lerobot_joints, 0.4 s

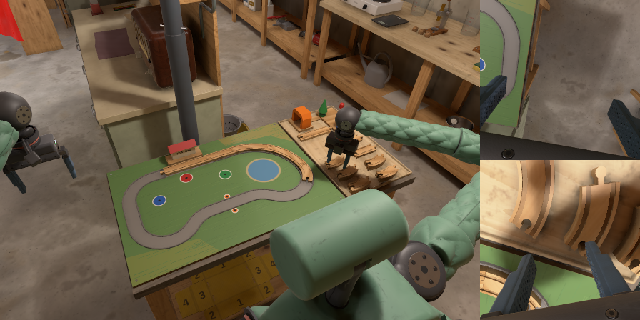R joints 116 81 -112 124 95 -90 -80, 585 -458 71, 0 0 -100, -84 -55 0, 54. L joints 139 70 -110 107 113 -110 38, 618 483 363, 0 0 -100, -1 100 0, 110. Torso joints 445. Base. Camera -121 265 965, 67 -29 -68, -41 -91 -2
{"right_j1.pos": 116.1, "right_j2.pos": 80.5, "right_j3.pos": -112.4, "right_j4.pos": 124.1, "right_j5.pos": 95.3, "right_j6.pos": -90.1, "right_j7.pos": -80.3, "right_grip.pos": 49, "left_j1.pos": 138.5, "left_j2.pos": 70.2, "left_j3.pos": -109.8, "left_j4.pos": 106.5, "left_j5.pos": 113.0, "left_j6.pos": -110.1, "left_j7.pos": 38.1, "left_grip.pos": 100, "t1.pos": 444.7, "forward.pos": 0.0, "left.pos": 0.0, "turn_left.pos": 0.0}

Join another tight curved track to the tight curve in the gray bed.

{"right_j1.pos": 115.7, "right_j2.pos": 86.8, "right_j3.pos": -110.9, "right_j4.pos": 124.3, "right_j5.pos": 93.7, "right_j6.pos": -92.8, "right_j7.pos": -65.4, "right_grip.pos": 49, "left_j1.pos": 138.5, "left_j2.pos": 70.2, "left_j3.pos": -109.9, "left_j4.pos": 106.4, "left_j5.pos": 112.9, "left_j6.pos": -110.1, "left_j7.pos": 38.1, "left_grip.pos": 100, "t1.pos": 444.7, "forward.pos": 0.0, "left.pos": 0.1, "turn_left.pos": 0.0}
